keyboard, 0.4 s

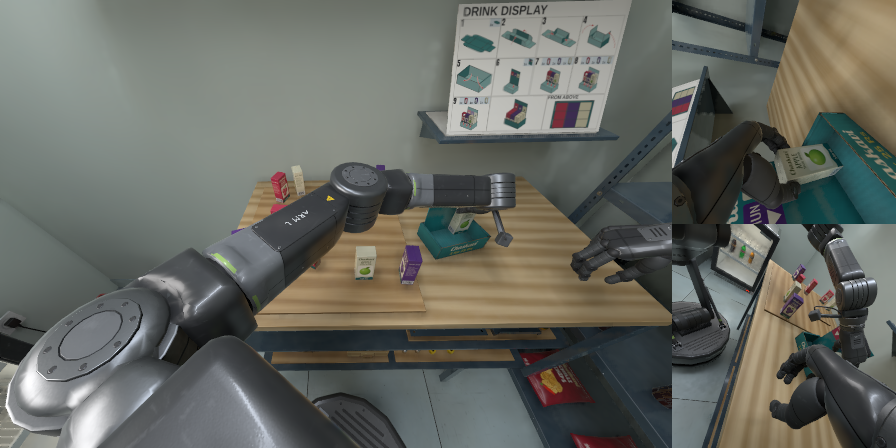R 532 410 254, 0 100 0, -94 1 34, 31, tips 15 24 124, 24 70 126, 7 70 126, -10 40 66, -22 39 60. L 390 447 508, -18 77 61, -97 -2 -26, 43, tips 15 -16 124, 24 -75 125, 6 -75 125, -10 -43 56, -22 -42 51. Base. Head 35 43. Camera 544, -1 70 71, 100 2 0

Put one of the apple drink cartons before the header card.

R> x1 L> r2 z3 thumb -1 15 2 index 1 -10 1 middle 0 -9 2
